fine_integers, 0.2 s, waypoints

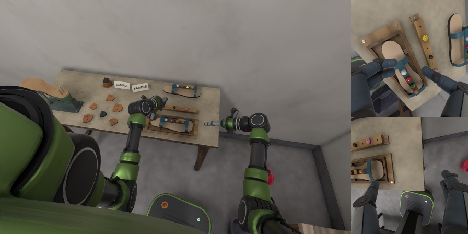R 571 -45 114, 23 31 -92, 20 -94 -26, 126, tips 0 -75 146, 12 74 147, -12 74 147. L 554 296 115, 30 1 -95, 90 -32 28, 47, tips 0 31 129, 12 -30 130, -12 -34 132. Camera 96 25 922, 48 18 -86, 36 -93 0
57083,-4455,11402,-28118,-2461,-3714,12610,0,-7484,14559,1152,7361,14675,-1152,7361,14675,55363,29619,11516,23932,17178,3769,4660,0,3147,12941,1152,-3003,13023,-1152,-3444,13232

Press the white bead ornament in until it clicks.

57163,-4451,11354,-28124,-2456,-3704,12610,0,-7483,14560,1152,7361,14675,-1152,7361,14675,54584,34074,12630,22714,16280,6167,4534,0,3154,12933,1152,-3021,13014,-1152,-3078,13038
